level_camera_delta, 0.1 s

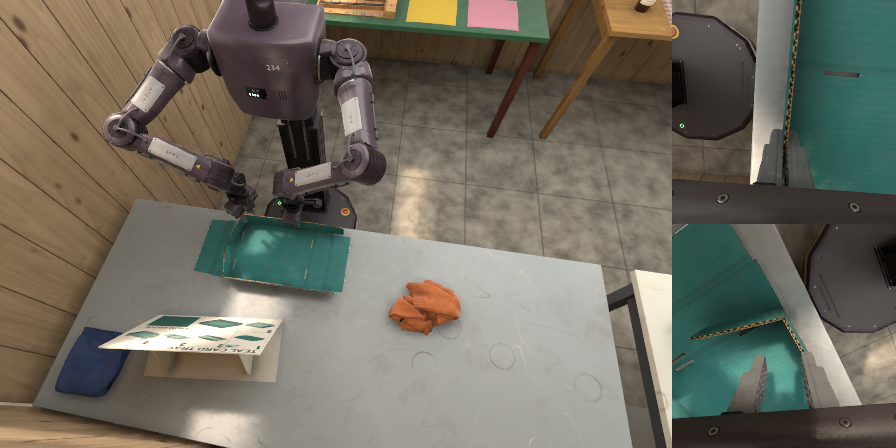R -346 1137 652, 0 100 -1, 55 1 83, 32. L -175 1189 642, 0 100 -4, -16 -3 -99, 2. Base. Camera 1231, -2 88 47, 100 3 0

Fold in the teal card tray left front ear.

R510501505499485501503 L500501500500500500501 B500500500
